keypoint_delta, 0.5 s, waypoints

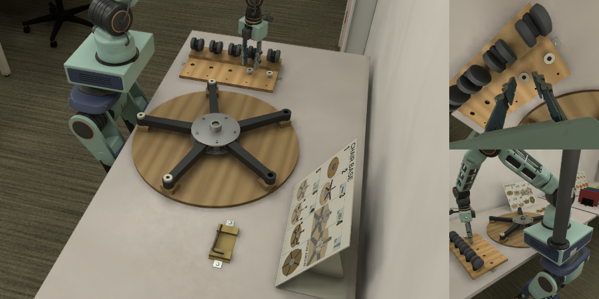R 118 1060 1578, 0 100 0, 79 0 -61, 44. Base. Camera 1116, 1 70 71, 100 -1 0

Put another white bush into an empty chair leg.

R499518498506499496494499506 B500500500
